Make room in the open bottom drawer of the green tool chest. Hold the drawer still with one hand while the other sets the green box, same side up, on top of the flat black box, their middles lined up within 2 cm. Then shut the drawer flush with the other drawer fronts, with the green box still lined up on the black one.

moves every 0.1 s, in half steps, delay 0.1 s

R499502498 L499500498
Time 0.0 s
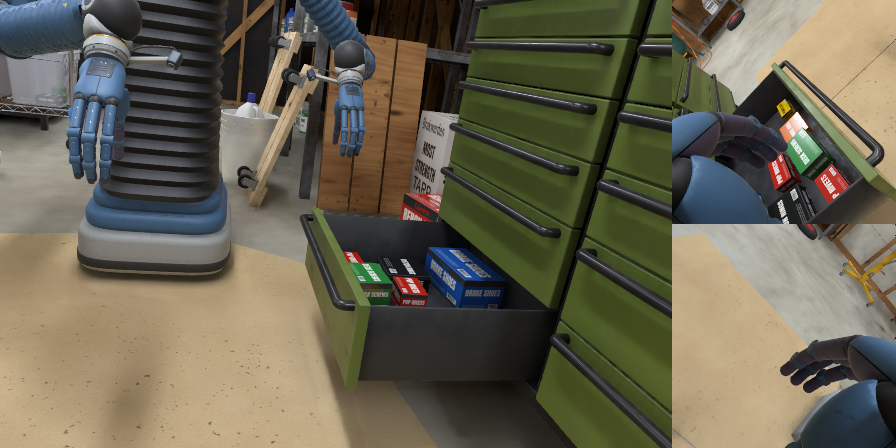C519 R419555440500600500520500402116t515473639i523611642m506611642r489611637e317516537 L508558572500600500481500598116t515527639i523389642m506389642r489389637e518505715

Lt500501499i500498499
Lt500507496i500491495m500495497r500498499
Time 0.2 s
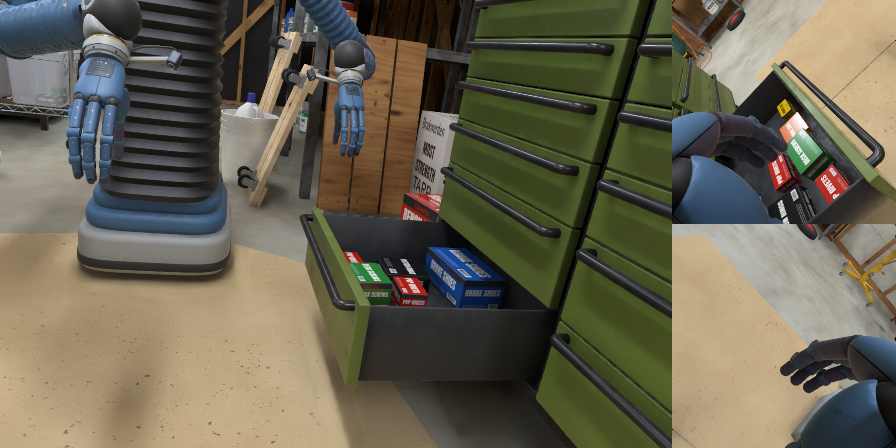C519 R419555440500600500519500402116t515473639i523611642m506611642r489611637e317516537 L508558571500600500481500598116t515527639i523389642m506389642r489388637e518505715

Lt500515491i500487491m500489493r500490495
Lt500518488i500485489m500486490r500487491
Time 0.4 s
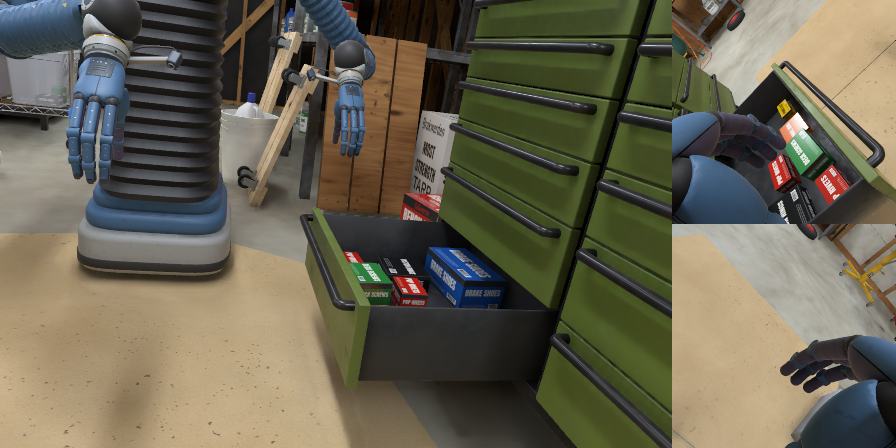C519 R419555440500600500519500402116t515473639i523611642m506611642r489611637e317516537 L508558571500600500481500598116t515531636i523384639m506387641r489387637e518505715

Lt500516487i500485488m500485488r500485489
Li500488491r500485488
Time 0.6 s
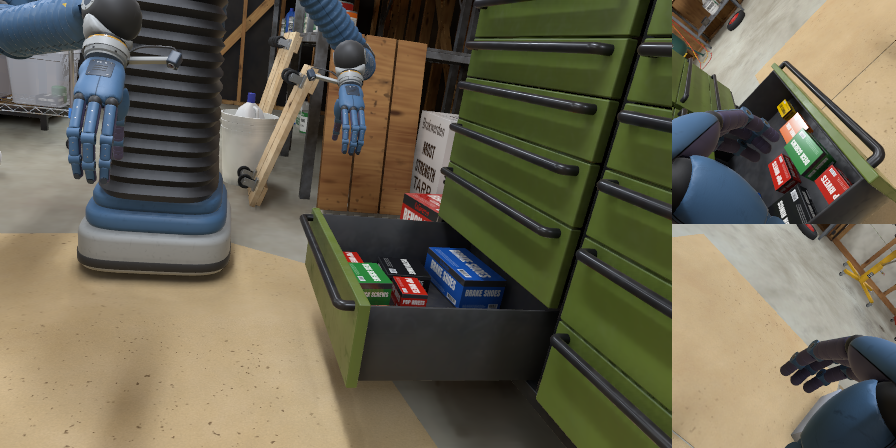C519 R419555440500600500519500402116t515473639i523611642m506611642r489611637e317516537 L508558571500600500481500598116t515543628i523375632m506377634r489378631e518505715

Lm500490493r500489491
Lr500493495
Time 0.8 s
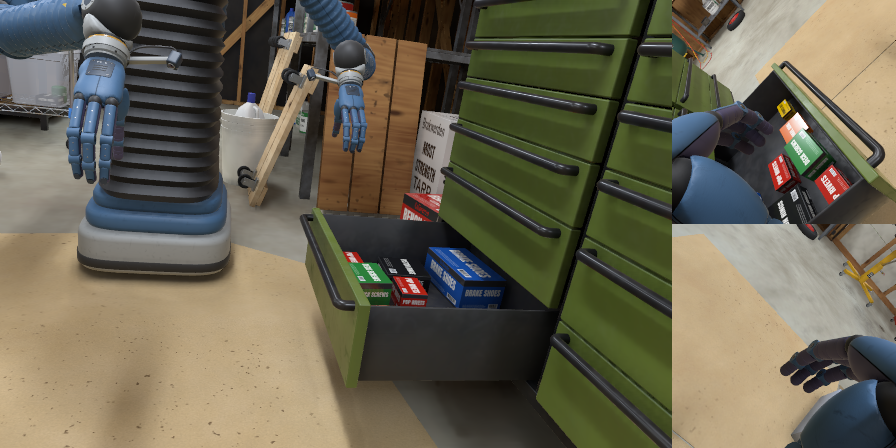C519 R419555440500600500519500402116t515473639i523611642m506611642r489611637e317516537 L508558571500600500481500598116t515549623i523366626m506370628r489368624e518505715

Lt501500500m500498500r500499500
R507502502500496500500t500503501i500496500m500496500r500496500 L499502498t500497504i500504504m500505505r500505505
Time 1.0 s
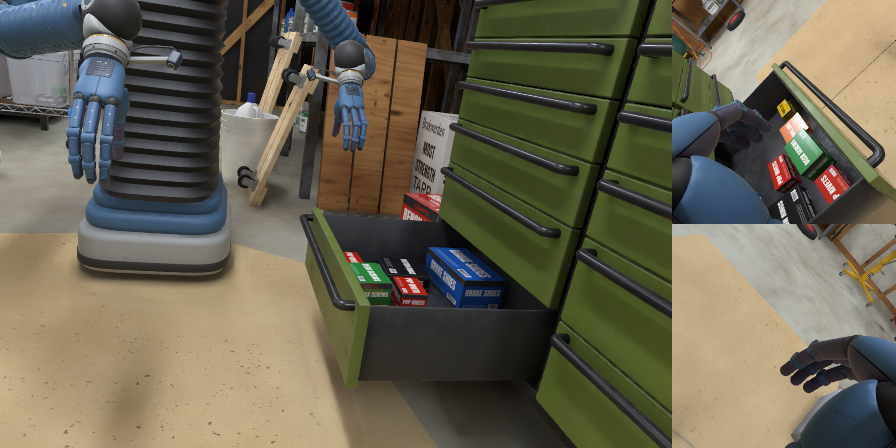C519 R419555440500600500519500402116t515473639i523611642m506611642r489611637e317516537 L508558571500600500481500598116t515549622i523365625m506366625r489365621e518505715

R517504508498492501500t500506502i500493500m500493500r500493500 L500502494t500494507i500508507m500509508r500509507
R535504515497484503500t500509502i500490500m500490500r500490500 L502504485501500498500t500491509i500511509m500511508r500511508
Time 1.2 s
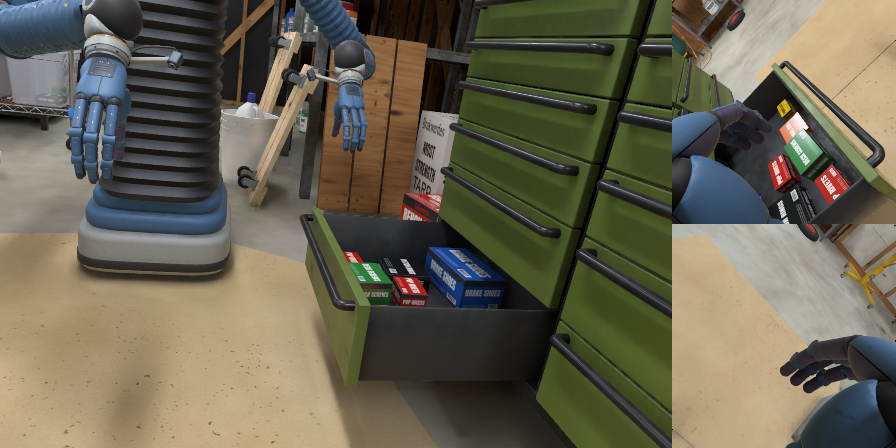C519 R420555441500600500521500402116t515475639i523608642m506609642r489609637e317516537 L508558571500600500481500598116t515548624i523367627m506369629r489368624e518505715

R552504522493474504500t500506502i500495500m500496500r500495500 L504508476503498497500t500489508i500511508m500506504
R566504527491468505500t500515504i500490501m500494500r500496500 L507512467503498495500t500494504i500506504m500505504r500505504
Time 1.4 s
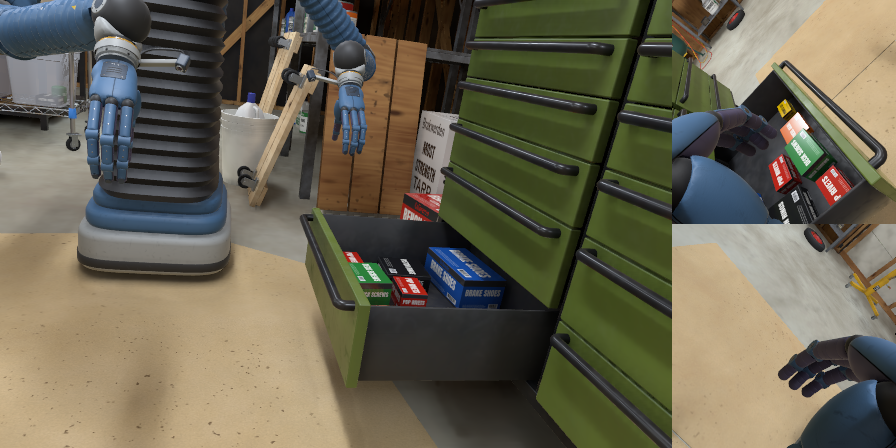C519 R424555442498600498528498404107t515481641i523602642m506603642r489603637e318516537 L509559569501600500480500598116t515542631i523374633m506376634r489375629e518506713

R571506530491464505500t500502500i500499500m500498500 L509514458505498494500t500496502i500505503m500504503r500504503
R575504530493464506500t500507501i500496500e520488490 L509514452505498494500
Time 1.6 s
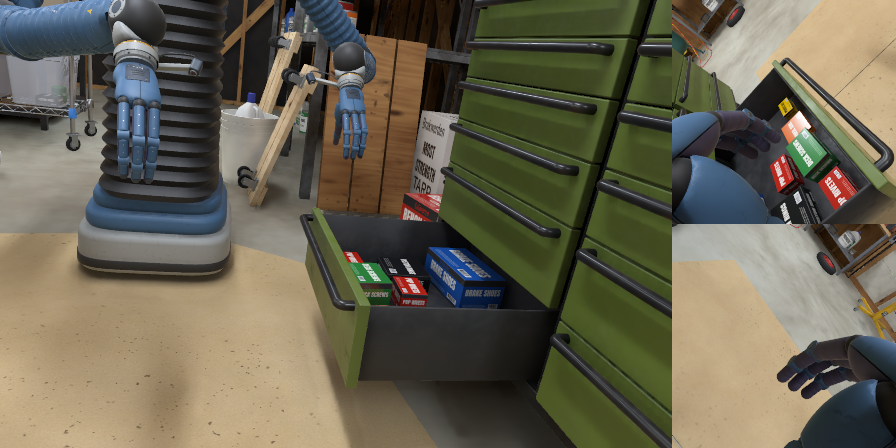C519 R432555445497600494540495408097t515487643i523598643m506601642r490602637e320515537 L510560566502600502480499598116t515537633i523378636m506378636r489377631e519508710

R573504531493464506500t500512501i499493500m500496500 L512516447505498494500
R573502531491464505500t500496499i500502500m500501500 L511516445504498493500
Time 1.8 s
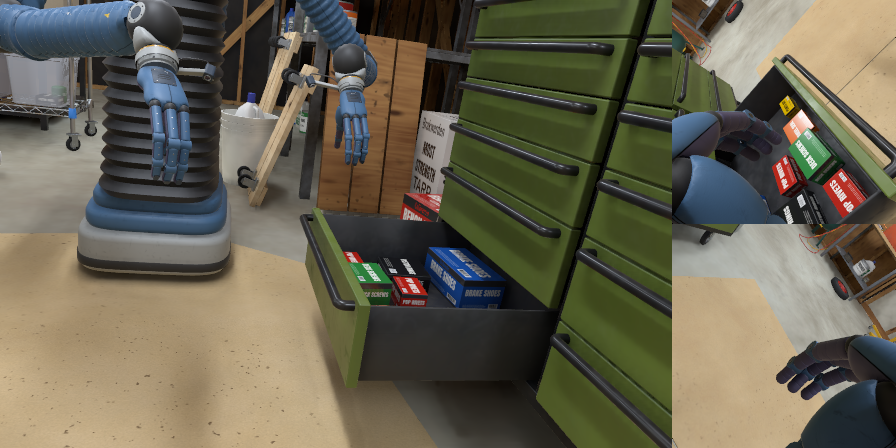C519 R439555449495599490552494415095t515488643i523598642m506600642r490601637e323514535 L511562561504600504479497598116t515537633i523380637m506380637r489380632e520511704

R574504533491462505500i500504500m500501500 L511516443504498493500t500501499i500501500m500501500
R573504531491462505500m500502500 L511518443504498493500t500494504i500506502m500504501
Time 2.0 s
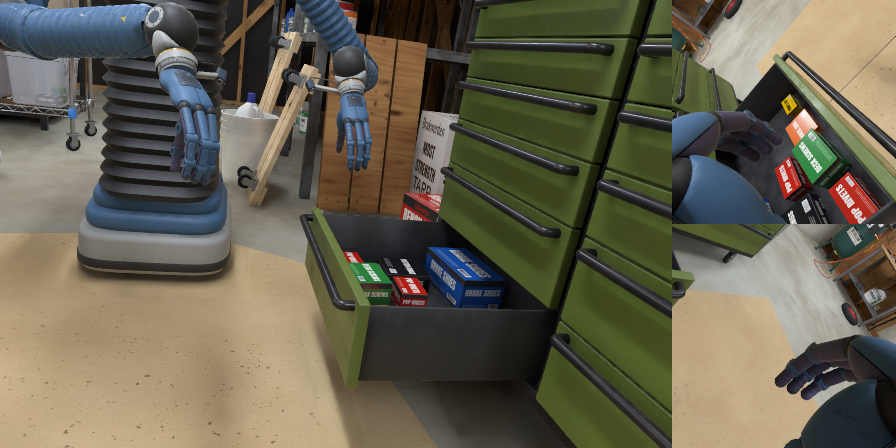C519 R447556452495599486563493423091t515491643i523596643m506599642r490601637e326513535 L513563555507600505478496597116t515536634i523381637m506381637r489380632e520514697

R573504529491464505500 L511518445504498493500t500501500i500499500m500499500
R573504531493464504500e532480489 L511516445504498493500t500501500i500498500m500499500
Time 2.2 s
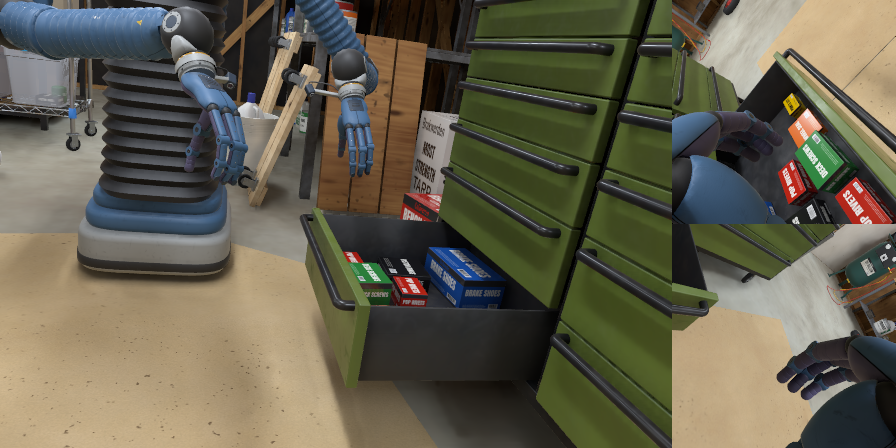C519 R455556455494598482573492433101t515484642i523599643m506600642r490601637e330512534 L514565549509599507477495597116t516534636i523384638m506383638r489380632e521517690

R573504531493464504500e532478487 L511516445505498494500t500499500i500498500m500499500
R571504530491464505500e534478488 L511518443504498493500t500499500i500500501r500501501
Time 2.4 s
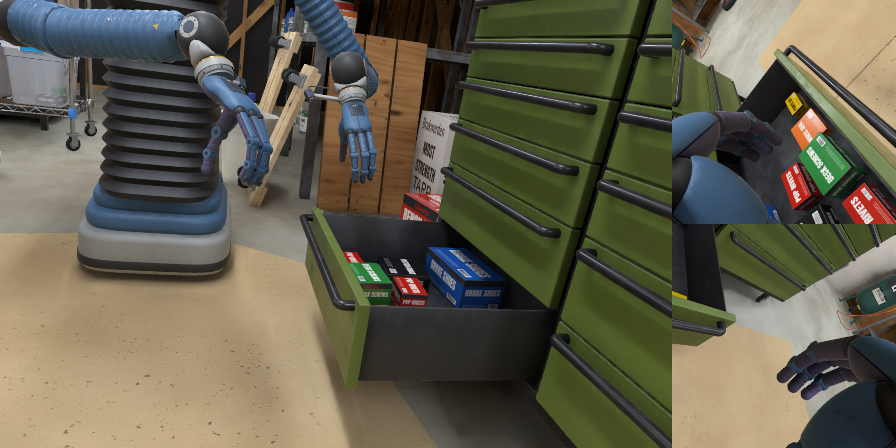C519 R463556458495597478582492443101t515483641i523600643m506600642r490601637e334510533 L515567544512599509476494597116t515536634i523381637m506381638r489380632e520519684

R572506533491464505500 L511518445504496493500t500500499i500500499m500499500r500500501
R571502532491464505500 L511516445504496493500i500499499r500499500
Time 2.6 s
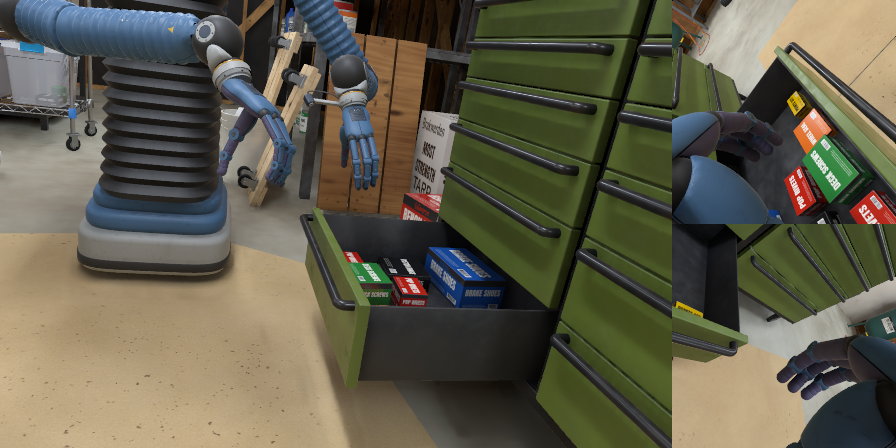C519 R469557461496597475587491452101t515483641i523600643m506600642r490601637e338507531 L516569539513599511476493597116t516534635i523381638m506381638r489380633e520522677

R573502531493464504500 L511516445504498493500r500500499
R571504532493464506500e544458481 L511518445504498493500
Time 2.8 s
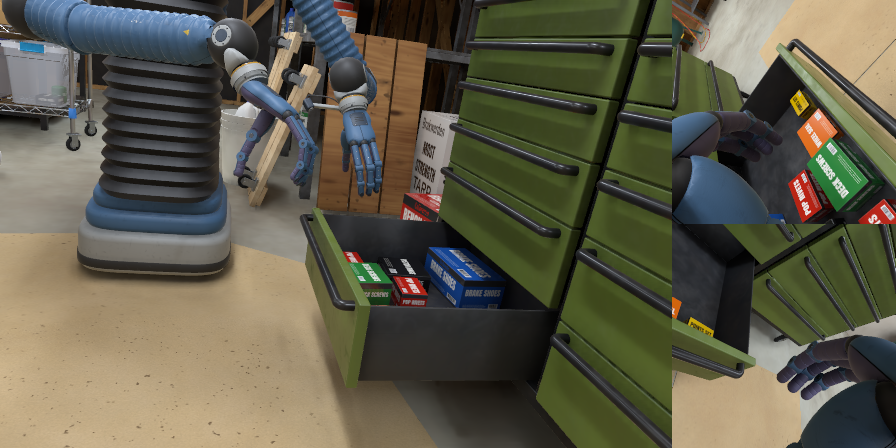C519 R479557465498595470594492467102t515483641i523600643m506600642r490601637e343505531 L518571532516598513473492596116t516534635i523381637m506380638r490379633e519524670

R573502531491464505500e544436466 L511518445505498494500
R571504530491464505500e547422461 L509518445505498494500
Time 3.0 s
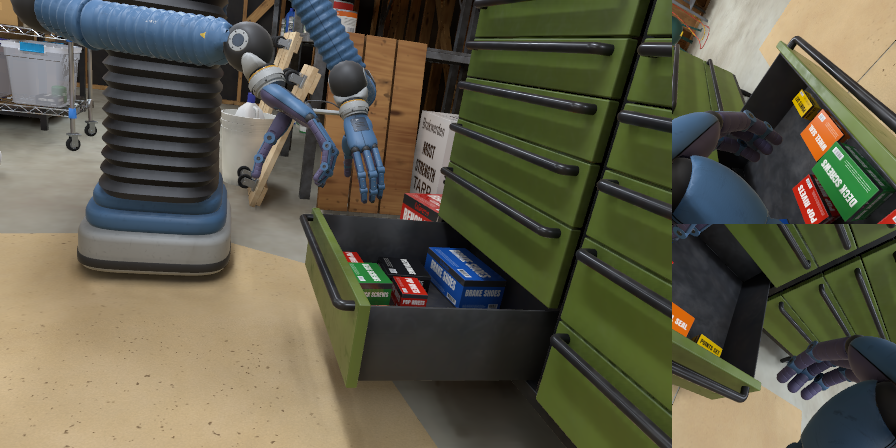C519 R487557468499595467598494480102t515483641i523600643m506600642r489601637e348501529 L520573526518597515473490596116t516533635i523380637m506380638r489380632e518526663

R571506530493462504500e555420468 L510516449504498493500
R568504528493464506500e560434483 L508516456502498493500
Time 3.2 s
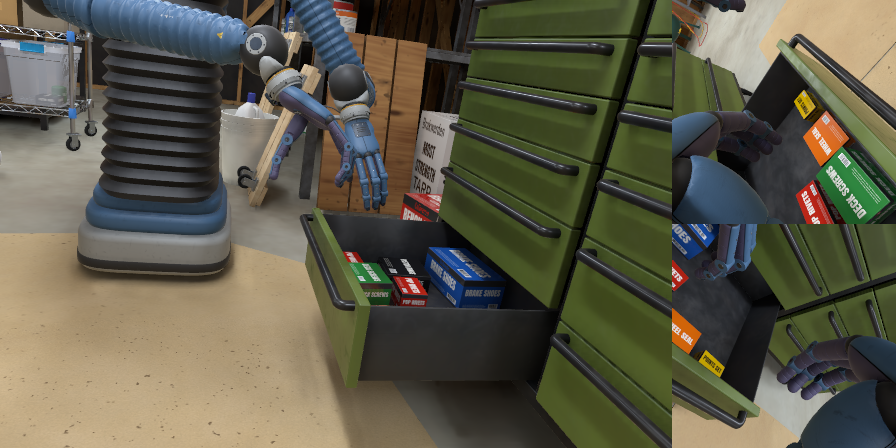C519 R494557471502593464600495494102t515483641i523600643m506600642r489601637e354493525 L521574521520596517472489595116t516533635i523380637m506380638r489380632e517527657

R566502527493466506500e563456501 L508512464503500495500
R555504524495472504500e553476510 L505508474501500498500
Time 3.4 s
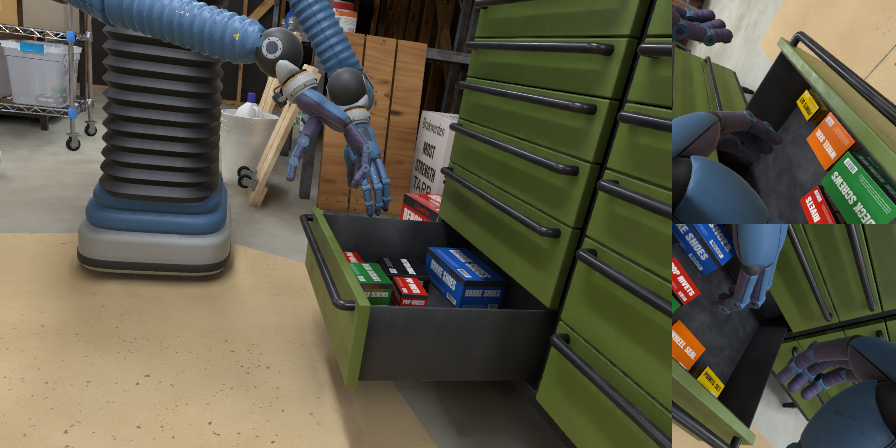C519 R500557474504592462600497504102t515483641i523600643m506600642r489601637e360486524 L522575518522596518471489595116t516533635i523380637m506380638r489380632e515528651

R538500516496480501500 L503504482501500498500
R521500508498488501500
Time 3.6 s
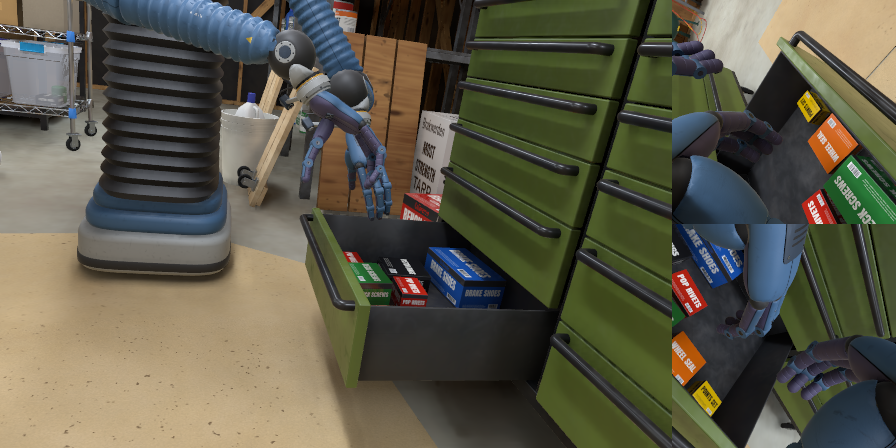C519 R507557477507591460599499517102t515483641i523600643m506600642r489601637e367483525 L523576514523596519471488595116t516533635i523380637m506380638r489380632e515528648

L499502496
hold
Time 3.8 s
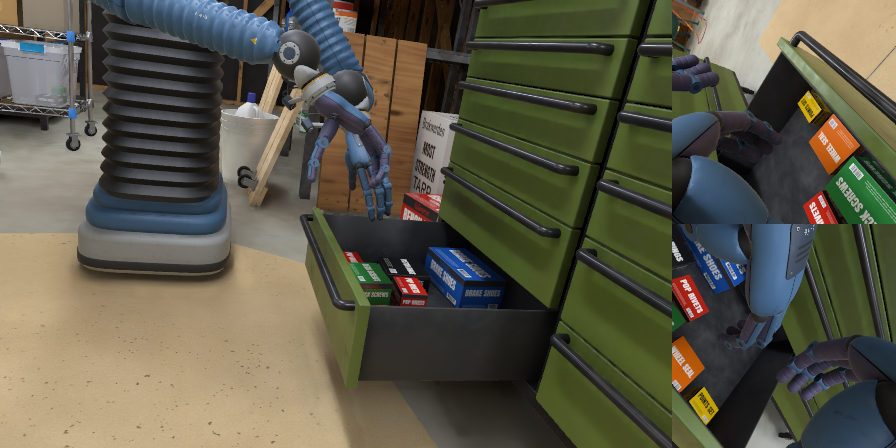C519 R509557478508591460598500520102t515483641i523600643m506600642r489601637e369482526 L523576514523595519471488595116t516533635i523380637m506380638r489380632e515528647

R499502498
hold
L500502500
hold
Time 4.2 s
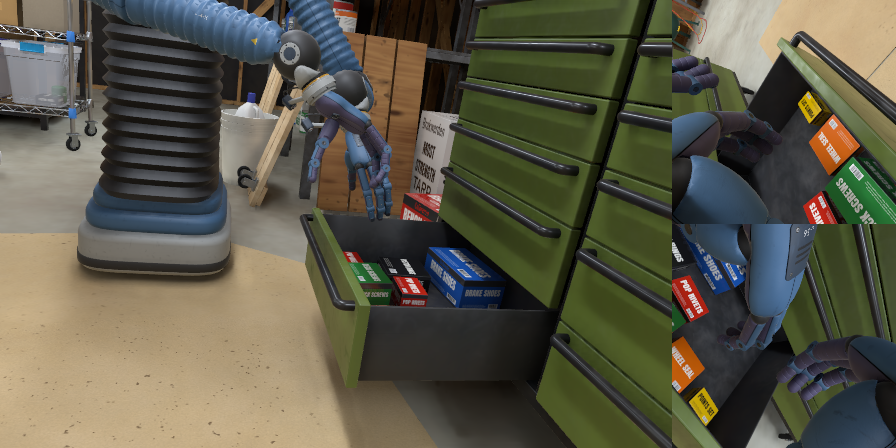C519 R509557478509591460598500520102t515483641i523600643m506600642r489601637e370482526 L523577514523595519471488595116t516533635i523380637m506380638r489380632e515528647

R499504498
L499502498
hold
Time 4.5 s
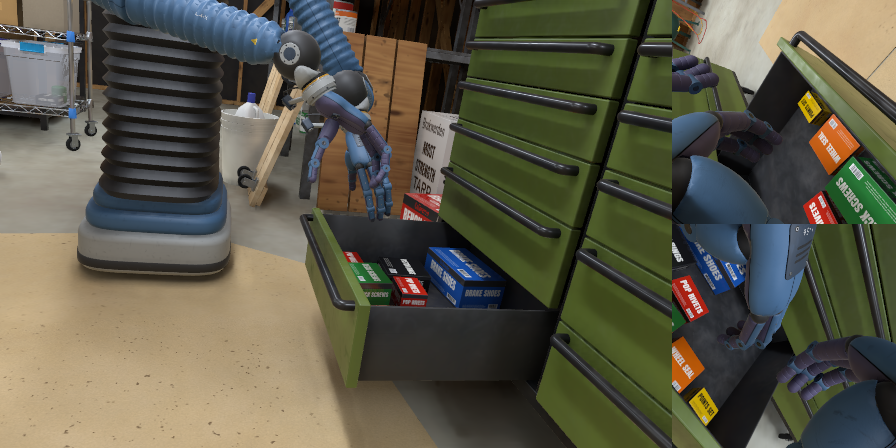C519 R509557478509591460598500520102t515483641i523600643m506600642r489601637e370482526 L523577514523595519471488595116t516533635i523380637m506380638r489380632e515528647

hold
hold
R499508498e499514502 L498508501
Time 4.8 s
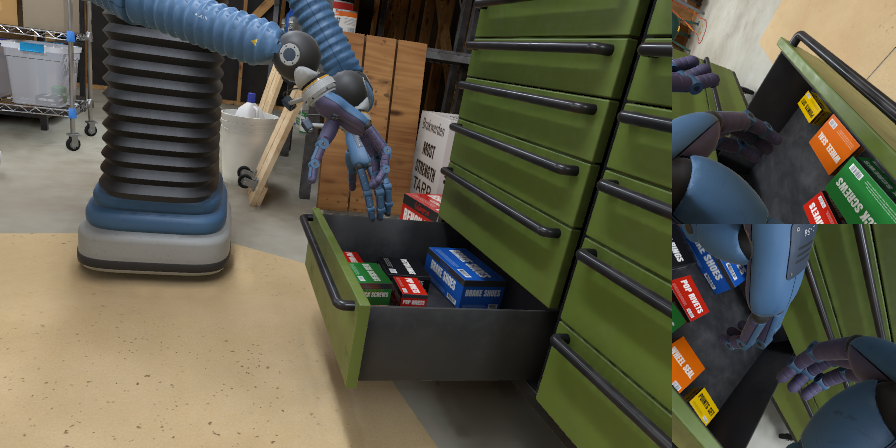C519 R509558478509591460598500520102t515483641i523600643m506600642r489601637e370482526 L523577514523595519471488595116t516533635i523380637m506380638r489380632e515528647

R500524500502500499500e497548511 L499524502e492524509
R499544502e496580514 L499542504e488546510
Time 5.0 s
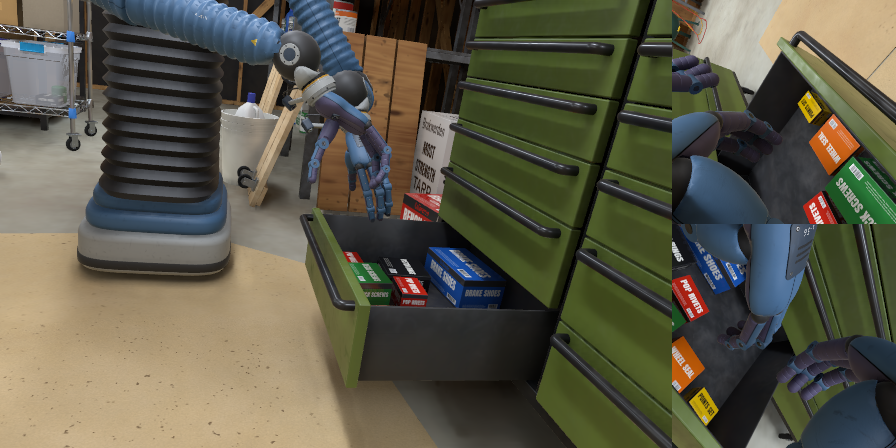C519 R509558478509591460598500520102t515483641i523600643m506600642r489601637e370483526 L523577514523595519471488595116t516533635i523380637m506380638r489380632e515528647

R498558501502500501500e496594514 L499554504502498499500e488560508
R499562498e498596513 L501558502502500499500e489562505
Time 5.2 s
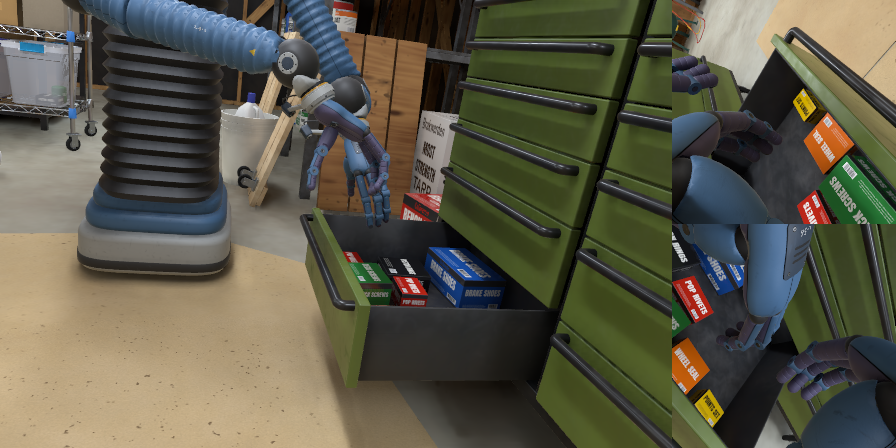C519 R509563478509592461598499520102t515483641i523600643m506600642r489601637e369492529 L522582515523595519471488595116t516533635i523380637m506380638r489380632e513533648

R502554499e496588509 L498554501e491560505
R500550500e493580504 L499548498500500500500e493558506
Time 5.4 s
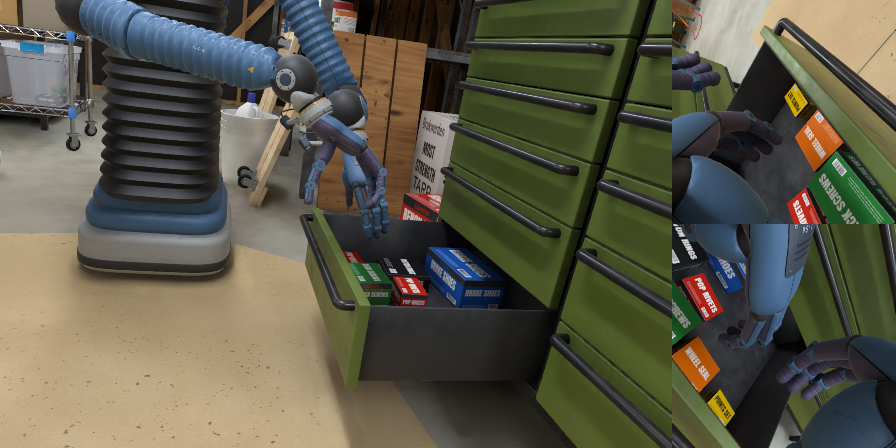C519 R509570478508592462598500520102t515483641i523600643m506600642r489601637e369502530 L523588515523595520470487595116t516533635i523380637m506380638r489380632e511540648

R499542498e494574500 L499542498e497554503
R499544498e494574502 L499544498e497554505
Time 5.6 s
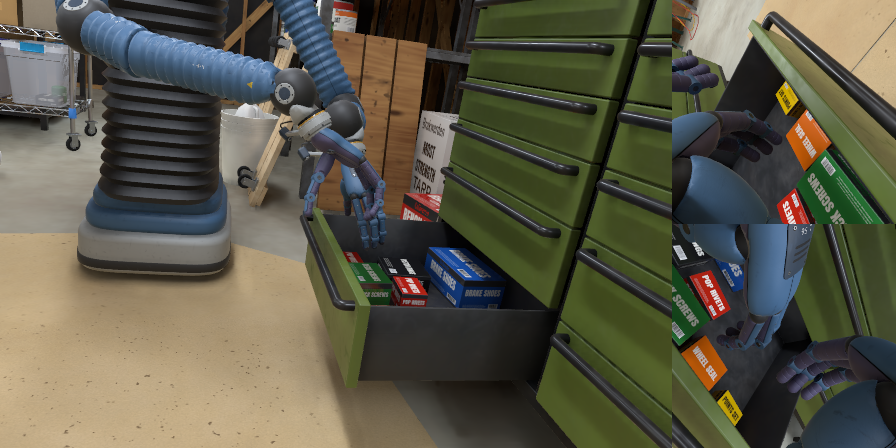C519 R509575479508592462598500520102t515483641i523600643m506600642r489601637e369511531 L523594515523595520471487595116t516533635i523380637m506380638r489380632e510546648

R501542498e496574501 L499542498e497554505
R499540498e496574501 L501540498e497556503
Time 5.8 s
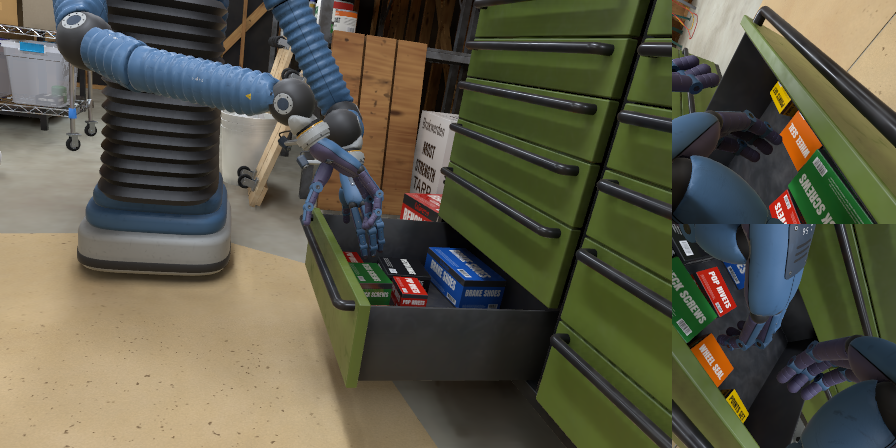C519 R509579479508592462598500520102t515483641i523600643m506600642r489601637e369519531 L522598515523595520470487595116t516533635i523380637m506380638r489380632e510552648

R501536496e497574503 L501536496e496556501
R500528494e499572502 L500528494e496556501
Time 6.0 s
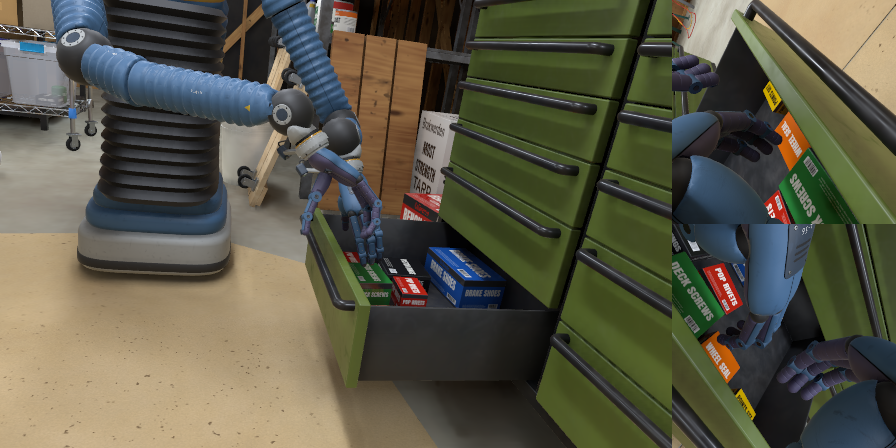C519 R509584479508592462598500520102t515483641i523600643m506600642r489601637e369527532 L523603515523595520470487595116t516533635i523380637m506380638r489380632e509558648

R501512496498500499500e498564501 L500516494498500499500e498548499
R500498494e499536502 L500498494e498526499
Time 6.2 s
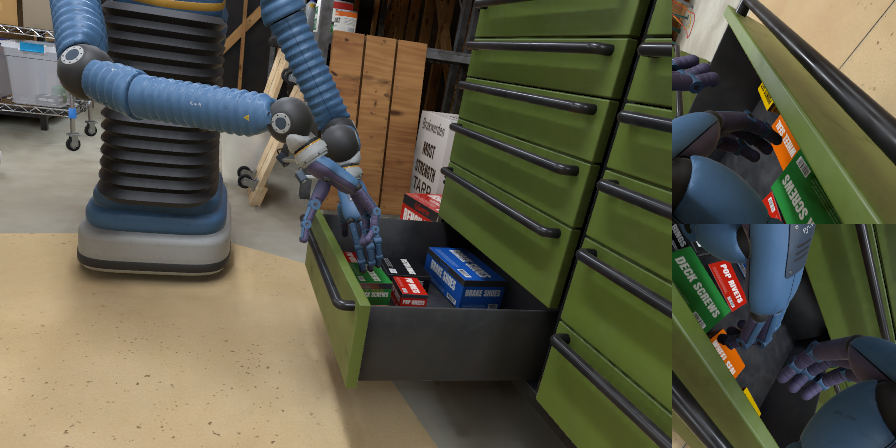C519 R509587478508592462598500520102t515483641i523600643m506600642r489601637e369534532 L523606515523595520470487595116t516533635i523380637m506380638r489380632e509564647

hold
R501496498 L499498498
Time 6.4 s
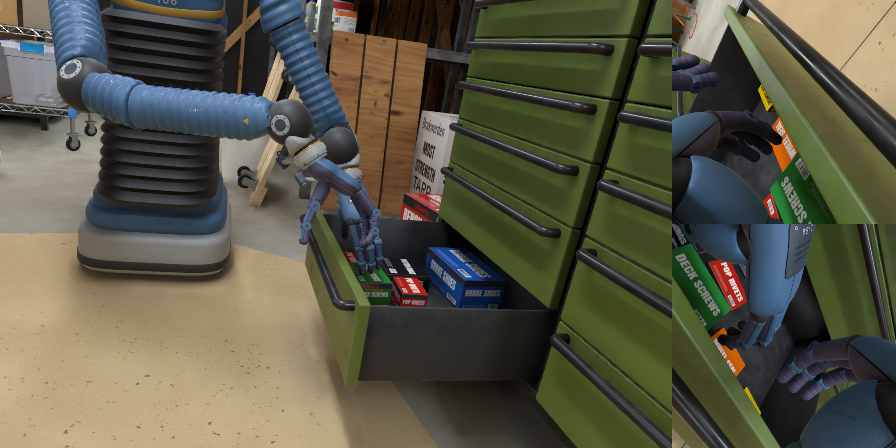C519 R509587478509592461598500520102t515483641i523600643m506600642r489601637e368539532 L523606514523595519470488595116t516533635i523380637m506380638r489380632e509568647

hold
hold
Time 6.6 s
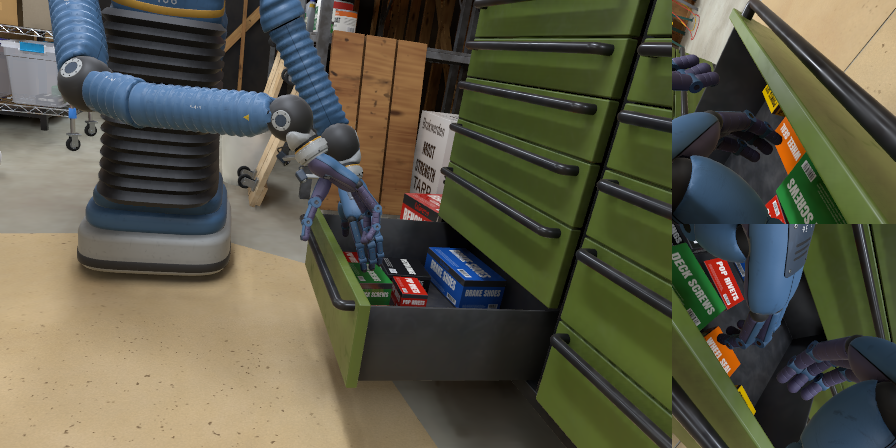C519 R509585477509591460598499520102t515483641i523600643m506600642r489601637e369538532 L523605514524595519470489595116t516533635i523380637m506380638r489380632e509567646

R500516500 L506516500
R500528500e496494493 L515528500
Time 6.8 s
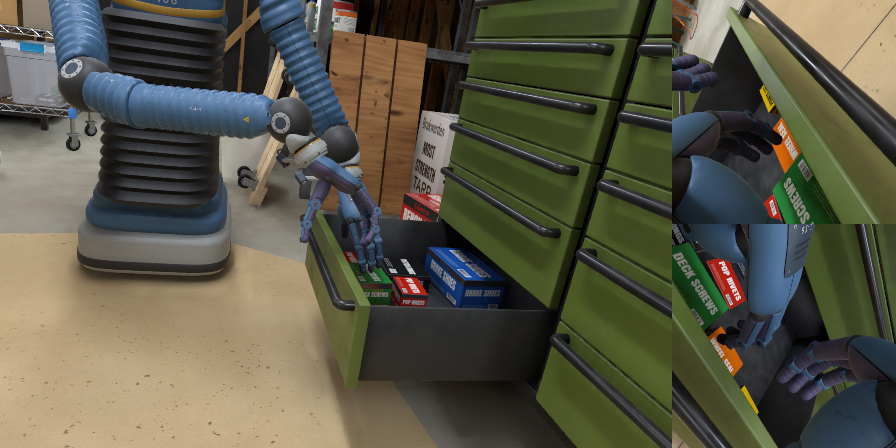C519 R509586477509591460598500520102t515483641i523600643m506600642r489601637e369539532 L523605514523595519470488595116t516533635i523380637m506380638r489380632e508568647

R499548502500502500500e493486481 L521548502
R498558501t500502500i500499500m500498500r500498500e493478477 L526556503t499501500i500502502m500502501r500501501
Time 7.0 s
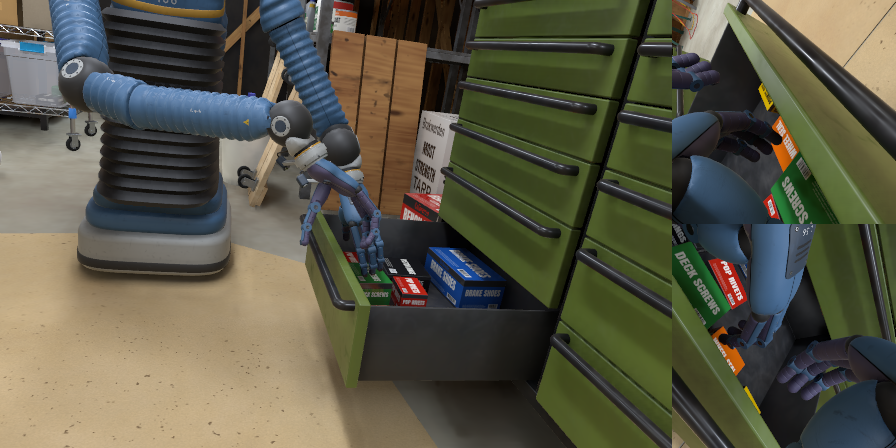C519 R510589478509591460598499520102t515483641i523600643m506600642r489601637e369538532 L524608514523595519470488595116t516533635i523380637m506380638r489380632e508568647

R499562502500500500500t500505501i500496500m500495500r500495500e499480482 L522556504
R498558499t500506502i500492500m500492500r500492500e502482487 L518546503t500498501i500501501m500503501r500500501
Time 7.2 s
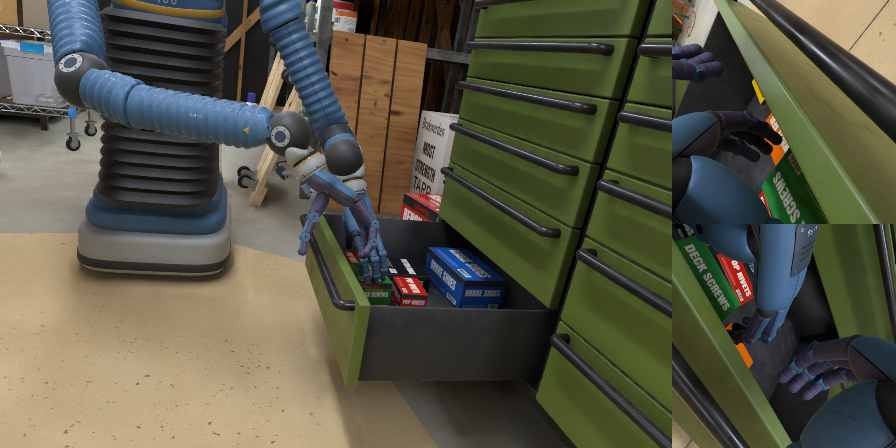C519 R509594478508591460598500519101t515484641i523600643m506600642r490600637e368536530 L527614514523595519470488595116t516533635i523381637m506380638r489380632e508568648

R499546498t500510500i500490500m500490500r500490500e504488491 L512538505t500494504i500504502m500505503r500503502
R500534500i500489500m500489500r500489500e505492494 L508530506t500491504i500507503m500508503r500507504
